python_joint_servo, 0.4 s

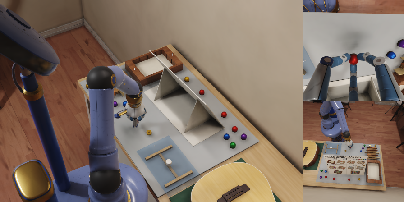R joints -64 33 -22 115 30 28 -39, 369 333 66, 8 14 -99, 51 85 16, 21, tips 0 -17 146, 16 10 146, -17 10 146. Torso joints 533. Base. Camera -175 -678 1441, 36 58 -73, 85 -53 0
arm.servo_j([-1.112, 0.577, -0.377, 2.007, 0.527, 0.493, -0.677])
arm.gripper.move(0.021)
arm.move_thumb(0.000, -0.017, 0.146)
arm.move_index(0.016, 0.010, 0.146)
arm.move_middle(-0.017, 0.010, 0.146)
torso.move(0.533)
base.move(0.000, 0.000, 0.000)

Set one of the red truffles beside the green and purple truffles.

arm.servo_j([-1.324, 0.685, -0.419, 1.814, 0.508, 0.583, -0.477])
arm.gripper.move(0.006)
arm.move_thumb(0.000, -0.009, 0.143)
arm.move_index(0.005, 0.003, 0.141)
arm.move_middle(-0.005, 0.003, 0.140)
